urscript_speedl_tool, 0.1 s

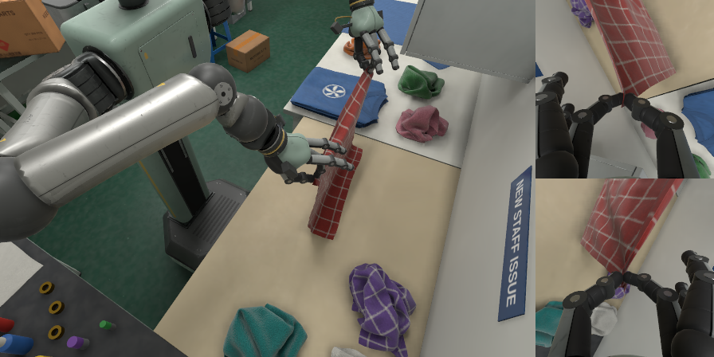R 79 514 378, 57 82 9, 81 -57 14, 0, tips 0 -11 144, 23 78 145, 0 5 144, -23 78 145. L 254 466 698, 20 83 -53, -30 56 77, 0, tips 0 7 143, 23 -78 145, 0 -5 145, -23 -78 145. Base. Camera 1592, -4 81 59, 100 4 0

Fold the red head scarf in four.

speedl(in_tool([0.009, -0.005, -0.013, 0.00, 0.00, 0.00]), a=5) # right
rq_move(255) # right
set_thumb([0.000, 0.000, 0.000]) # right
set_index([0.000, 0.000, 0.000]) # right
set_middle([0.000, 0.000, 0.000]) # right
set_ring([0.000, 0.000, 0.000]) # right
speedl(in_tool([0.009, 0.007, -0.013, 0.00, 0.00, 0.00]), a=5) # left
rq_move(255) # left
set_thumb([0.000, 0.000, 0.000]) # left
set_index([0.000, 0.000, 0.000]) # left
set_middle([0.000, 0.000, 0.000]) # left
set_ring([0.000, 0.000, 0.000]) # left
set_base([-0.007, 0.000, 0.00])
